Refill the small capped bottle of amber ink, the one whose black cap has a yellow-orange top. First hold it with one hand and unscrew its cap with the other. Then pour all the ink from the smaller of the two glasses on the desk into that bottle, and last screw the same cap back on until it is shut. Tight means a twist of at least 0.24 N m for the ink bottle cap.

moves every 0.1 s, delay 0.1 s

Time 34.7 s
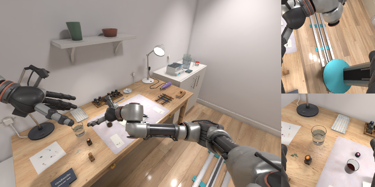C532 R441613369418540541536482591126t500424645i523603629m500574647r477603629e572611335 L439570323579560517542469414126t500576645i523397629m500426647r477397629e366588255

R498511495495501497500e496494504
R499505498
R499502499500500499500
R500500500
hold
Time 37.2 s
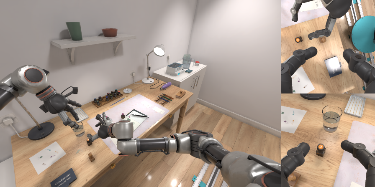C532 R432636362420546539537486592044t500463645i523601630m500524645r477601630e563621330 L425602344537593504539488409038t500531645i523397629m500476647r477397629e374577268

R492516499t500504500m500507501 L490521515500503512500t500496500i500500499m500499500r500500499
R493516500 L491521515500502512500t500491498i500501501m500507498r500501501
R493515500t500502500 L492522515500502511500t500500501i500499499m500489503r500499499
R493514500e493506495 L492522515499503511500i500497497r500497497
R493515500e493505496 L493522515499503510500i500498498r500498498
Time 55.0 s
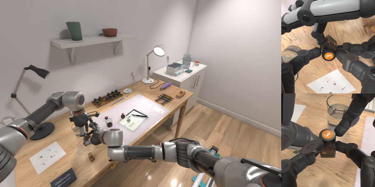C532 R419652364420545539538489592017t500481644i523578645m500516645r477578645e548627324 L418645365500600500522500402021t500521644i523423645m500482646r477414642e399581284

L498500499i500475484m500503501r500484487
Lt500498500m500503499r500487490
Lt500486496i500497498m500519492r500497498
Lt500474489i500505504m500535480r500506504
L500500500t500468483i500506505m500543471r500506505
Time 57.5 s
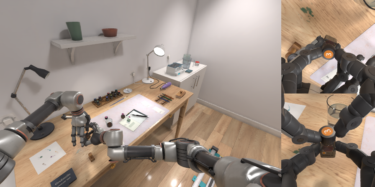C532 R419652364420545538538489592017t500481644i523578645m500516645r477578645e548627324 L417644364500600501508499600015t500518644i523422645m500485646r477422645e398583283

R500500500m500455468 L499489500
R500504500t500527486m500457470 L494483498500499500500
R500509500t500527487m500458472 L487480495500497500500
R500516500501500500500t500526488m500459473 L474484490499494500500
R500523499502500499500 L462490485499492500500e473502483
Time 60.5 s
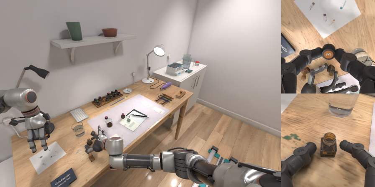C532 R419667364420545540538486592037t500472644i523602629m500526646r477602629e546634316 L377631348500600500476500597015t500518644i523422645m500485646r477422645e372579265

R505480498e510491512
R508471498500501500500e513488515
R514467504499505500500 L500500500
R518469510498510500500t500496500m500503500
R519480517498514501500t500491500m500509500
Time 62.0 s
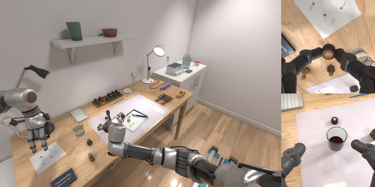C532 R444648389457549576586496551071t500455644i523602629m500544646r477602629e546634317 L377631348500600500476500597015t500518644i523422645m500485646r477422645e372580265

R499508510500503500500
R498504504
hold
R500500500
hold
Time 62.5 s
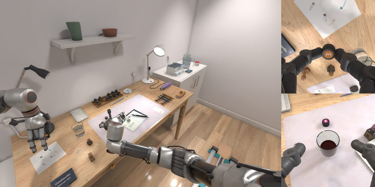C532 R444651394462550578589496545071t500455644i523602629m500544646r477602629e543634317 L377631348500600500476500597015t500518644i523422645m500485646r477422645e372580265

R500501500t500503500m500497500
R499503502t500505500i500499501m500494500r500499501
R498507504t500502500i500501500m500498500r500501500e494503495
R497513508e489505491
R495518510e488503493
R495517510500500499500
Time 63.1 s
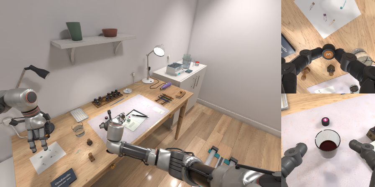C532 R443655397462550578589496545065t500457644i523603629m500541646r477603629e540635315 L377631348500600500476500597015t500518644i523422645m500485646r477422645e372580265

R495515509t500503500m500497500
R496511508i500500499m500494500r500499501
R498507505t500502500i500501499m500498500
R499503502t500504500i500501499m500494500r500499501
Rt500501500m500501500
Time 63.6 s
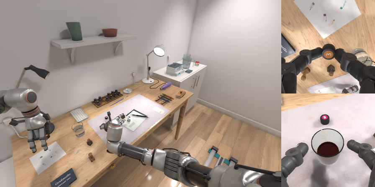C532 R441662401463550578589495545060t500460644i523600632m500537646r477603629e536634314 L377631348500600500476500597015t500518644i523422645m500485646r477422645e372580265

Ri500503497
R500500500t500502500m500498500
Rt500508500m500491500
Rt500512500m500488500r500500499
Rt500512500m500490500
Rt500503500i500502498m500495499r500500499
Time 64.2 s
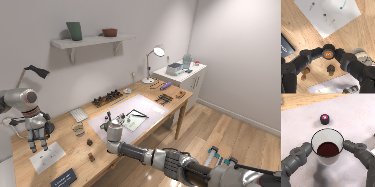C532 R441662401463550578589495545043t500468645i523600632m500529647r477601630e536634314 L377631348500600500476500597015t500518644i523422645m500485646r477422645e372580265

Rt500506499i500499500m500488497r500498502
Rt500510497i500497503m500480494r500497503
Rt500512497i500495504r500494505
R500499500t500514496i500495504m500480494r500494505
R500495500i500495504r500494505
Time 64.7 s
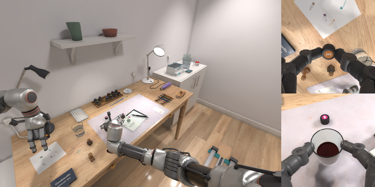C532 R441662401463550578589495545040t500469645i523595636m500527646r477597633e536634314 L377631348500600500476500597015t500518644i523422645m500485646r477422645e372580265

R500488500i500496503r500493505
R500478500t500513497i500497502r500493504
R499469499499499500500r500493504e505493510
R498468497500494498500r500493504e509491514
R497472494500490496500i500498501r500493504e512491514
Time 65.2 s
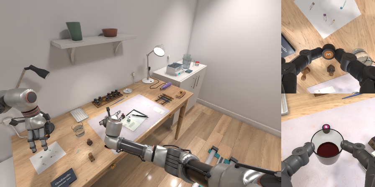C532 R440651400461550577588495547039t500470645i523589640m500527646r477587640e537633316 L377631348500600500476500597015t500518644i523422645m500485646r477422645e372580265

R496482492500487495500e514491513
R496491491500485494500i500497502r500494503e515491513
R496497490500484494500i500497502r500495502e515490512 Lt500481492
R496499491500484494500e514489512
R496500491500485494500i500499500r500498501e513488513
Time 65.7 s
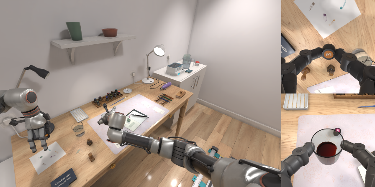C532 R438644395448555566571486569039t500470645i523586642m500527646r477579644e544628323 L377631348500600500476500597015t500518644i523422645m500485646r477422645e372580265

R496501491500485494500
R495500490500484494500i500499500
R496500491500484493500i500497501
R496500491500484494500i500496502
R495499491500484494500i500496502
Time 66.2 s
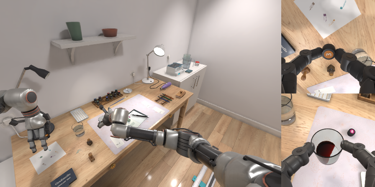C532 R435645390438561549546478586039t500470645i523583643m500527646r477577645e550621330 L377631348500600500476500597015t500518644i523422645m500485646r477422645e372580265

R495500491500485494500i500496502
R495500490500485494500
R495500490500484493500
R495499491500484493500e499477514
R495500491499485494500e497478513
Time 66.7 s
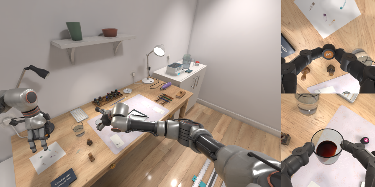C532 R432645384434569530516473595039t500470645i523579645m500527646r477577645e551612337 L377631348500600500476500597015t500518644i523422645m500485646r477422645e372580265

R495500491499485494500
R495500491500484494500
R495499491500484494500
R495500491501485493500
R495501492501486493500
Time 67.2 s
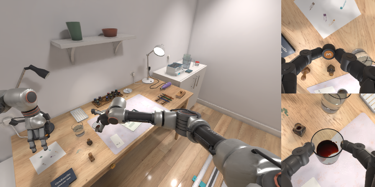C532 R430645378436576511484473595039t500470645i523578645m500527646r477577645e548601342 L377631348500600500476500597015t500518644i523422645m500485646r477422645e372579265

R494502492502487493500
R494502493503488492500
R495503494505489492500
R495504495506490492500
R495505496506492492500
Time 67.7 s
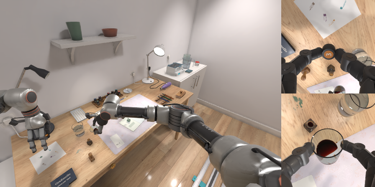C532 R427647374446584502459471586039t500470645i523578645m500527646r477577645e540595344 L377631348500600500476500597015t500518644i523422645m500485646r477422645e372579265

R494505496506493493500
R495506497507494493500
R496506498508495493500
R496505498508495493500
R496506498508495493500e487493499
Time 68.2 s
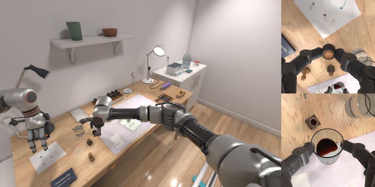C532 R425650373458590508444467576039t500470645i523578645m500527646r477577645e532592343 L377631348500600500476500597015t500518644i523422645m500485646r477422645e372579265

R496505498507496494500
R497503499505497496500
R499502500503498498500
hold
hold
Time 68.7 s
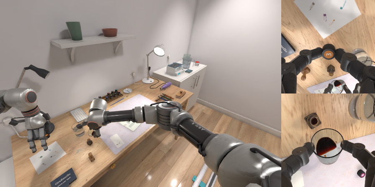C532 R423652373464592515437465569039t500470645i523578645m500527646r477577645e527590342 L377631348500600500476500597015t500518644i523422645m500485646r477422645e372579265

hold
hold
hold
hold
hold
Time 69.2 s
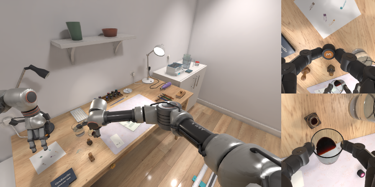C532 R423652373464592515437464569039t500470645i523578645m500527646r477577645e527590342 L377631348500600500476500597015t500518644i523422645m500485646r477422645e372579265

hold
hold
hold
R498503498502498498500
R497506498504497497500
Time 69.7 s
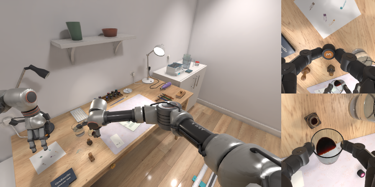C532 R423652373464592515437464569039t500470645i523578645m500527646r477577645e527590342 L377631348500600500476500597015t500518644i523422645m500485646r477422645e372579265

R497505498505497497500
R498503498505497497500
R498502498505497497500
R498501498505497497500
R498501498505497497500
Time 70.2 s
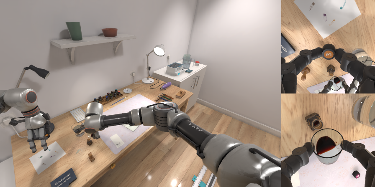C532 R422655371469592521431462561039t500470645i523578645m500527646r477577645e524590341 L377631348500600500476500597015t500518644i523422645m500485646r477422645e372579265

R498501498505497497500
R498500499504498497500
R498499499504498498500
R499500499504498498500
R499500499503498498500
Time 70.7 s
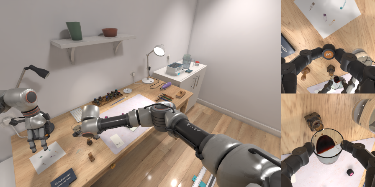C532 R421655371472592528426461555039t500470645i523578645m500527646r477577645e521590340 L377631348500600500476500597015t500518644i523422645m500485646r477422645e372579265

R499500500503498498500
R500499500503498499500
R500499499502499499500
R500500499502500499500
hold
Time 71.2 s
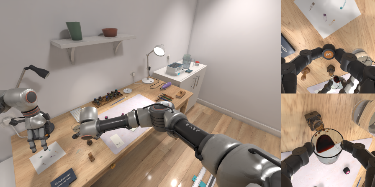C532 R421655370474591531423460551039t500470645i523578645m500527646r477577645e520589340 L377631348500600500476500597015t500518644i523422645m500485646r477422645e372579265

R500500500501499500500
hold
hold
hold
R499500500501500499500
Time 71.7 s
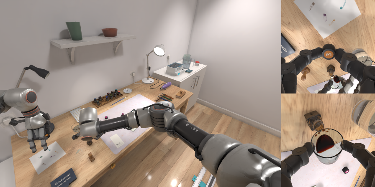C532 R421655370474591533423460549039t500470645i523578645m500527646r477577645e520589340 L377631348500600500476500597015t500518644i523422645m500485646r477422645e372579265

hold
hold
R500499499500499500500
hold
R500500500501500500500
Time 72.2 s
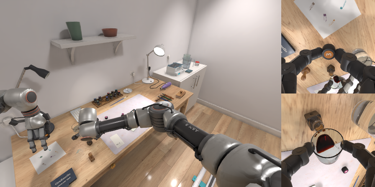C532 R420655370474591533422460548039t500470645i523578645m500527646r477577645e520589340 L377631348500600500476500597015t500518644i523422645m500485646r477422645e372579265

R500500500
hold
R500500500501499499500
hold
hold
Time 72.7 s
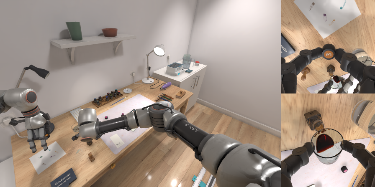C532 R420655370475590534422460547039t500470645i523578645m500527646r477577645e519589340 L377631348500600500476500597015t500518644i523422645m500485646r477422645e372579265

R500499500
hold
R500500500501500500500
hold
R500500499501499500500
